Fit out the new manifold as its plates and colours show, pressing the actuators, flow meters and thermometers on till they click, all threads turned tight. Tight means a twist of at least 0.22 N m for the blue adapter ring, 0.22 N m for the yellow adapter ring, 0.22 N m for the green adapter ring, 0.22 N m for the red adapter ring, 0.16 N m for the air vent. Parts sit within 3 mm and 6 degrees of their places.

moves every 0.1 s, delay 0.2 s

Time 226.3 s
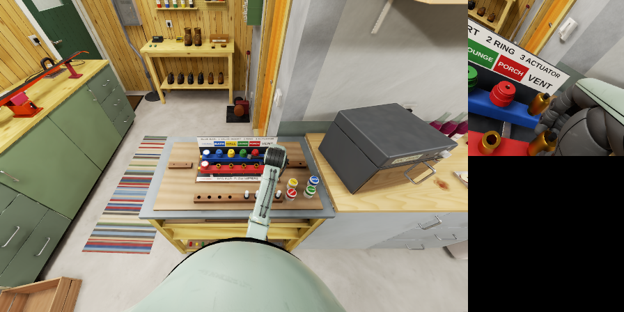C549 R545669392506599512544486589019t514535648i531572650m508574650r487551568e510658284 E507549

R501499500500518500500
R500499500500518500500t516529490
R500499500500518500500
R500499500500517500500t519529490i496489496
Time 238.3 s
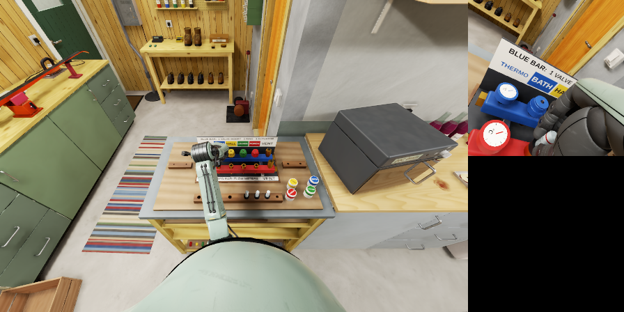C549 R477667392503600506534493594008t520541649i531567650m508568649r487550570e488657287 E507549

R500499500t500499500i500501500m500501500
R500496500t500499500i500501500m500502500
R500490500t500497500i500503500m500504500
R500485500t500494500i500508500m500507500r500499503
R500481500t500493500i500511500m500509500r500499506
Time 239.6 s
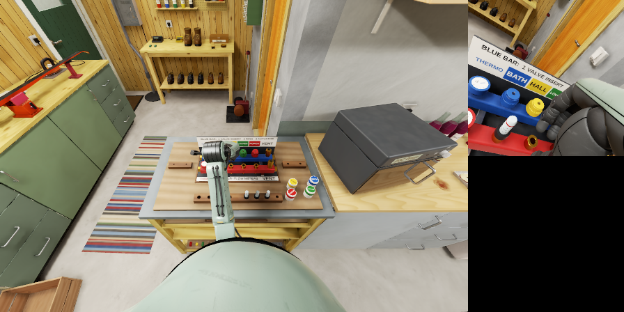C549 R494657381503600507534493594028t520533649i531580650m508580650r487549579e494659283 E507549

R542510474
R542510473500501500500
R542510473
R542510474500501499500
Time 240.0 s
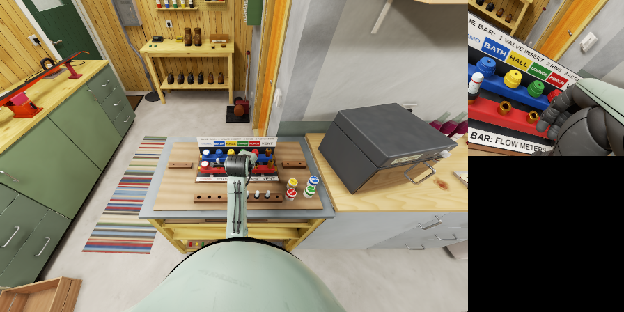C549 R512662369502600507535493593028t520533649i531580650m508580650r487549579e500663270 E507549

R542510475
R537510477
R531510480499501500500
R523508486
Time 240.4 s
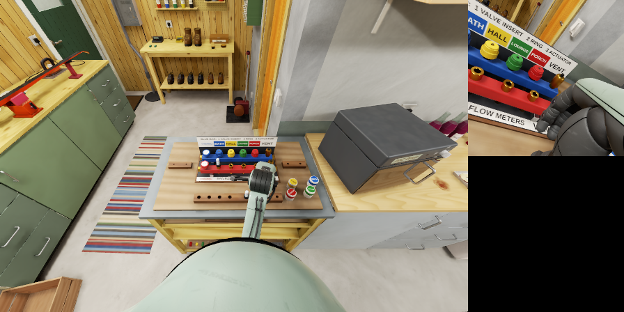C549 R530666358502600507536493593028t520533649i531580650m508580650r487549579e502664260 E507549

R515505491500501499500
R507503495
hold
R500500500
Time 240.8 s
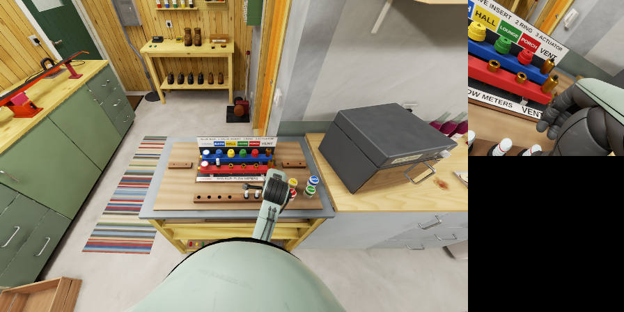C549 R537669353502600507537493593028t520533649i531580650m508580650r487549579e502665256 E507549

hold
R500501501t499503500i500497500m500499501
R500508500t499506500i500494500m500496501
R500514500i500494500m500495500
R500518500t500506500i500493500m500494500
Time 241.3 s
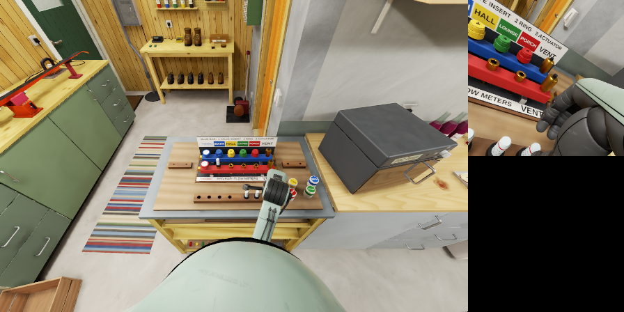C549 R537669354503600507537493593025t520534649i531578650m508580650r487549579e502665255 E507549

R500518500t500505500i500494500m500494500
R500515500t500506500i500494500m500494500
R500511500t500502499i500498499m500497499
Rt501504499i499497499m500498499r500500499
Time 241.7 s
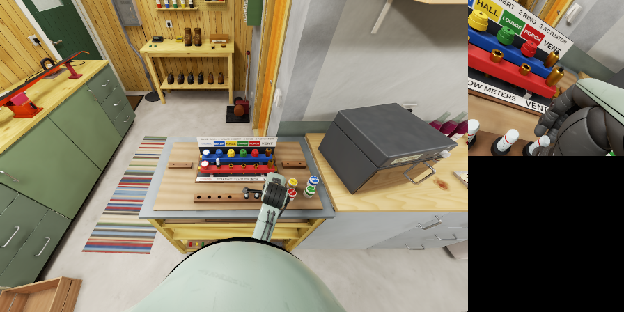C549 R537677353503600506537493593010t519541649i531570651m508572650r487549579e500665251 E507549

R500503500t501506498m500499499r500500497
Rt501507498i500497499r500500496
Rm500498499
Rr500500497
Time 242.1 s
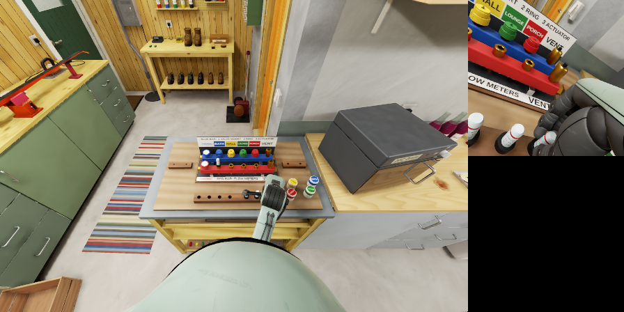C549 R537679354503600507537493593007t519542649i530568650m508570650r487549577e500665251 E507549

R500500500r500500497
R500496501t500506499r500500497
R500491501
R500486500r500501498
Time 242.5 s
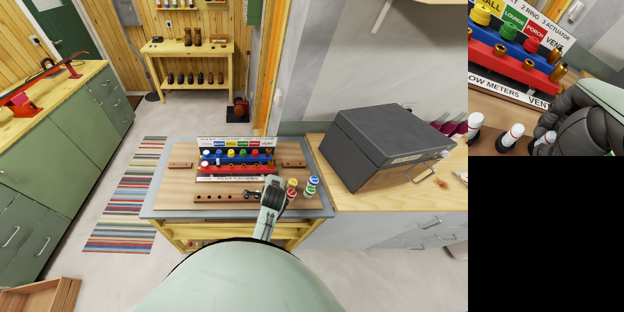C549 R537679353503600507537493593007t520543648i531567650m508570649r487549573e500665251 E507549

R500483501
R495479505
R488477510
R478478519
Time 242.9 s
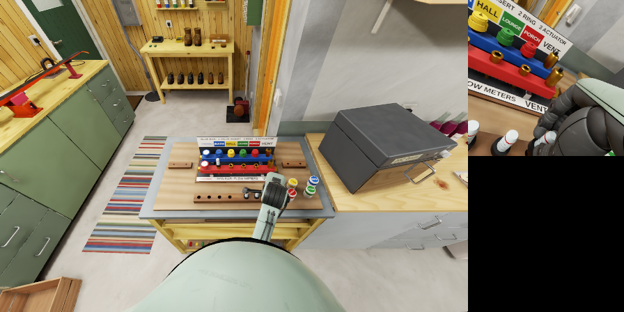C549 R537672354503600507537493593007t519543649i531567650m508570650r487550571e501665255 E507549

R470483526499499500500
R465488531
R463492533500499501500
R463494533
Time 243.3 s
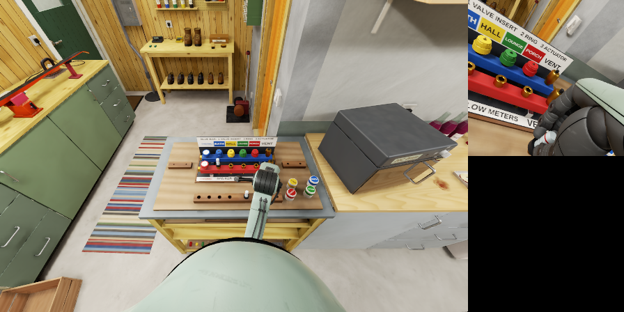C549 R527664363503600506536493593007t519543649i531567650m508570650r487550571e502663267 E507549

R463495532500499500500
R462495532501498500500
R463495532
R467496529
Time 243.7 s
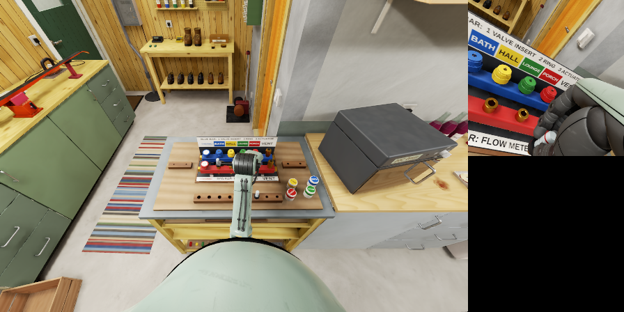C549 R510661378503600506535494593007t519543649i531567650m508570650r487550571e499660280 E507549

R472498524
R480499518500499500500
R486500512
R493500506
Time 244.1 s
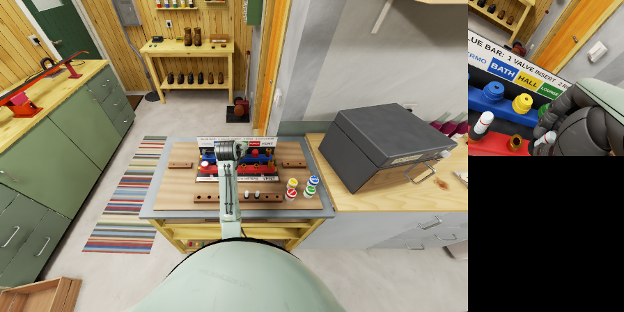C549 R497660389503600506534493594007t519543649i531567650m508570650r487550571e495656289 E507549

hold
R500499500501500501500
hold
R501501499
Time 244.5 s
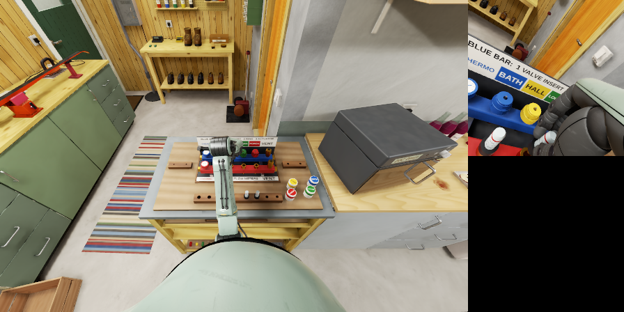C549 R494660392503600506534493594007t519543649i531567650m508570650r487550571e494656290 E507549

R500502498
R499504498
R499506498
R499508499
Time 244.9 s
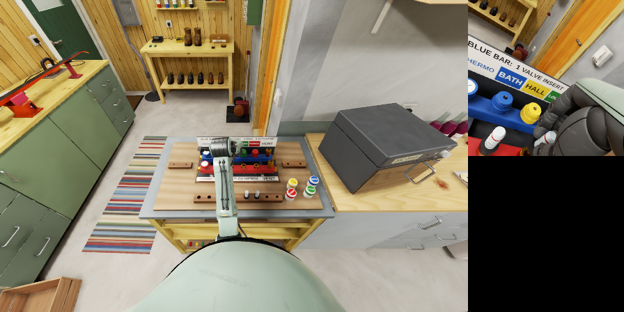C549 R494660392502600507534493594007t519543649i531567650m508570650r487550571e494656289 E507549

R500508500
R500507500
R500504500
Rt502506498r500501499
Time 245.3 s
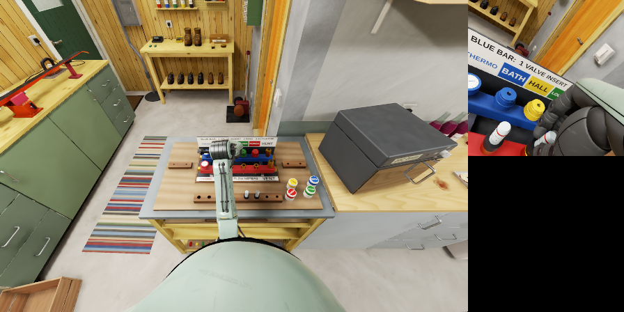C549 R493664391502600507534493594007t519543649i531567650m508570650r487550571e494657287 E507549

R500500500
hold
hold
R500503500
